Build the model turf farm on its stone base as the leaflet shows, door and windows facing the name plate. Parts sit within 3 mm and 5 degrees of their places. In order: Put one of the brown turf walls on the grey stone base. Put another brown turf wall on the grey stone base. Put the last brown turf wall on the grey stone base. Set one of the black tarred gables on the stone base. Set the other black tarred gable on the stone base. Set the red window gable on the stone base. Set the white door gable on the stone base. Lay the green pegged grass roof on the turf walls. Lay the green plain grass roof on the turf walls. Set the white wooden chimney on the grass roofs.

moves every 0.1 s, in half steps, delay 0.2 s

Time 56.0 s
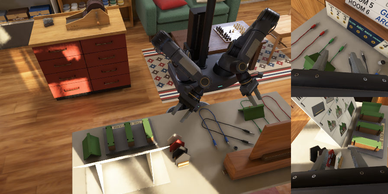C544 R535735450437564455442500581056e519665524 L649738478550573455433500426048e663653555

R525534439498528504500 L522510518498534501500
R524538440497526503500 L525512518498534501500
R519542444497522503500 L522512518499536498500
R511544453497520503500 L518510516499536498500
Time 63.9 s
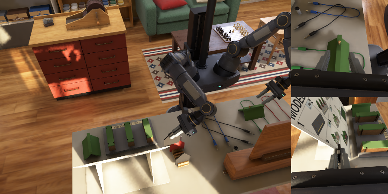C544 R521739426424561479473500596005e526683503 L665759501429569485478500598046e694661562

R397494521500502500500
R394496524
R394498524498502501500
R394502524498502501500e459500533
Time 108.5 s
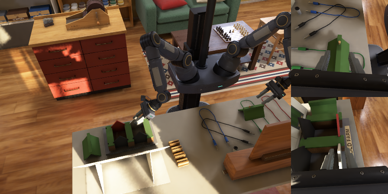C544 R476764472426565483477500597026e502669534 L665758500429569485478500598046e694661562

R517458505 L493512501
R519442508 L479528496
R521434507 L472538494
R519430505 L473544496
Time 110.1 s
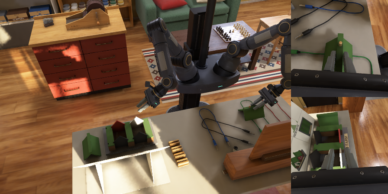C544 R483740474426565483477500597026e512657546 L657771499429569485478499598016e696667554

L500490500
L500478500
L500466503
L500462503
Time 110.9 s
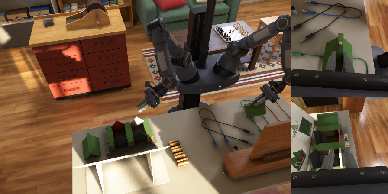C544 R483740474426565483477500597026e512657546 L657764499429569485478499598015e693663558

L497486503498492501500
L494472502498484501500
L494468502499478498500
L493472501500472500500
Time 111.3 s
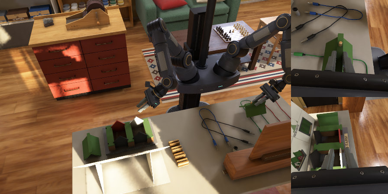C544 R483740474426565483477500597026e512657546 L657762498430569482474500597015e693662559

L493474501500468500500
L493474501500466500500
L493474503500464500500
L493476503500464500500
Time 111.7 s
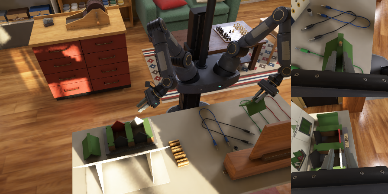C544 R483740474426565483477500597026e512657546 L655756498436569467454500589015e690656568

L493478503500464500500
L493478503500464500500
L493478503498464501500
L495478504498464501500
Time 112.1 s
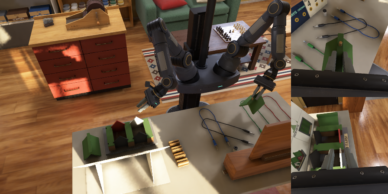C544 R483740474426565483477500597026e512657546 L654751499448569450431500572015e686652578

L495480504500464500500
L493478501500462500500
L493478498499462498500
L494478499500464500500
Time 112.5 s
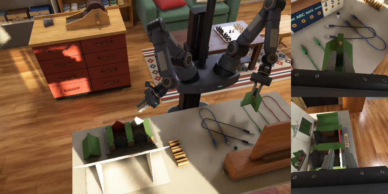C544 R483740474426565483477500597026e511657546 L652746499463569438414500550015e682649587

L494480499500470500500e504502517
L495482497500474500500
L497482493498476501500
L490478490499472498500
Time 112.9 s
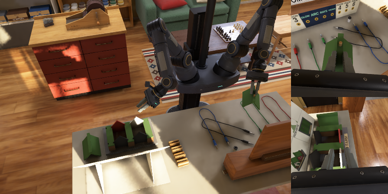C544 R483741474426566483477500597026e511657546 L651742498481569431404500527015e681648593

L490474488499466498500
L491470482500464500500
L491470479500464500500
L487468474500464500500
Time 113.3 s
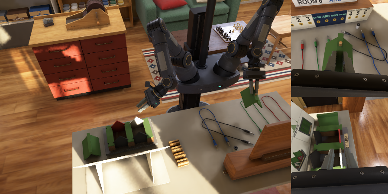C544 R483740474426566483477500597026e511657546 L649738495497569428400500504015e681648591

L486466470498464501500
L486464463499464498500
L485462458499462498500
L483460450500462500500
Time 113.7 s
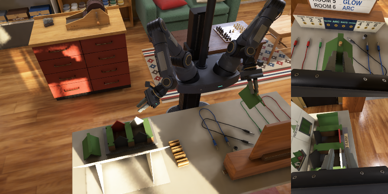C544 R483740474426565483477500597026e511657546 L646731489517569430403500476015e680649582

L482458445500464500500
L481458441497466500500
L481460441497470500500
L483464447499474498500
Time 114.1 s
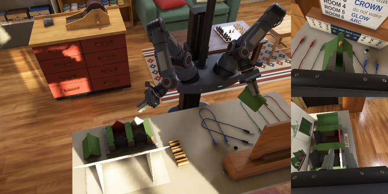C544 R483741474426565483477500597026e512657546 L642722477536570438414500450015e675651565

L485470456499478498500
L493482475
L501492494498496501500
R503496503
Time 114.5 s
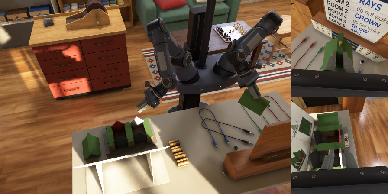C544 R482741473426566483477500597026e512657546 L638715465547569445424500435015e666656551

hold
hold
B500495496
L500498503 B501486489
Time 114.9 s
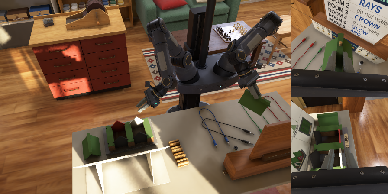C544 R483740474426566483477500597026e512657546 L638715465548569446425500434015e666656550

B501476481
B502465473
B502456466
B501449459
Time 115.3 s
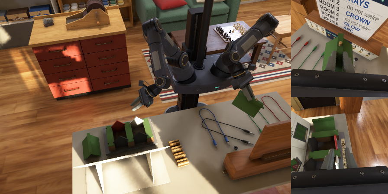C544 R471740477426565486481500598026e505657547 L626715462545569444422499437015e659656546

B501443455
B502439452
B502434448
B501435448
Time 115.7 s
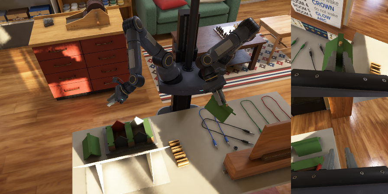C544 R433740489424565496494500600026e478657554 L585715454537569438415499448015e631656534

B501435448
B501438450
B501439452
B501446458
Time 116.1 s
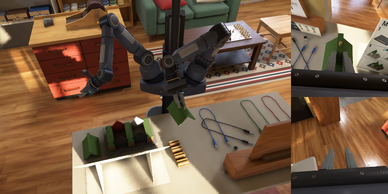C544 R389740510425566508510500599026e445657568 L534715452527569433407500462015e592656524

B502453463
B502463470
B501472477
B501482486
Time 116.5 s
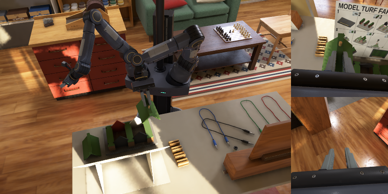C544 R358741532427566517523500597026e418657583 L493715456519569430403500474015e559656520

B500492494
hold
hold
hold
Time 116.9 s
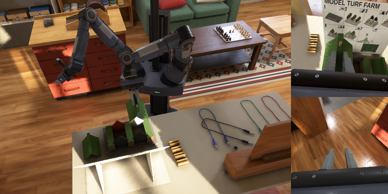C544 R349741539427566520526500597026e410657589 L482715458516569430403500477015e547656520

hold
hold
hold
R512492493500492500520 L501512502
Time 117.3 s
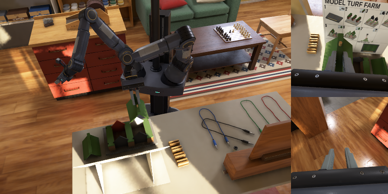C544 R350741539427566520526500597026e410657589 L483715458516569430403500477015e547656519

R521486481500484500500 L501530502
R526488472500478500500 L503550500
R527494466500472500500 L503566500
R526496462498468501500 L500578500500502500500
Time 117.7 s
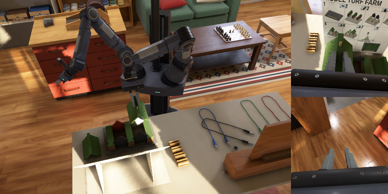C544 R352739536426566514518500598026e411656590 L482719458516569429403500477015e546657519

R527498460498466501500 L500580503
R527500457500462500500 L501576502
R526500459500462500500 L501562502
R527502460500464500500 L501548502
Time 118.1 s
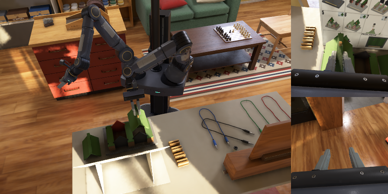C544 R358739527424565495493500600046e414654592 L482737458516569429402500478015e542660514

R527504460498464501500 L503536503
R526502459498464501500 L501520502
R527502460500464500500
R529504459500462500500
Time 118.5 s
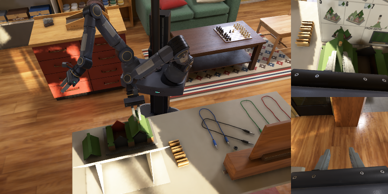C544 R363740518428565474466500594046e416653593 L482747458516569429402500478015e538664511

R527504460498462501500
R530504458498462501500
R532506457500462500500
R532506457500462500500
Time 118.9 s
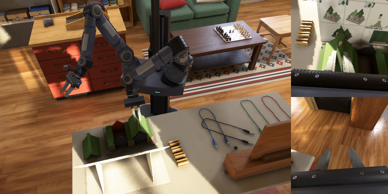C544 R369741509438564455441500581046e417652594 L482748458516569429402500478015e538664510

R532504457498464501500
R535504454497464500500
R535504451499462498500
R537504450500462500500e471518490
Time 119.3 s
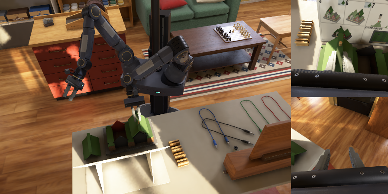C544 R375743498453564439421500561046e415653593 L482747458516569429402500478015e538664510

R540506447498464501500e469520484
R540506447498464501500e474518474
R546506442498464501500e483514463
R548508438497464500500
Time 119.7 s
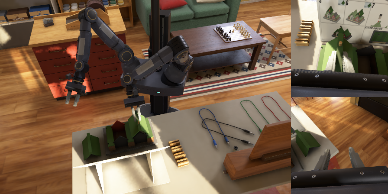C544 R383745487472564428407500536046e409657590 L482747458516569429402500478015e538664510

R551510433499462498500
R555510425500464500500e515506419
R563512416498464501500e512514413
R560518418498466501500e503526418
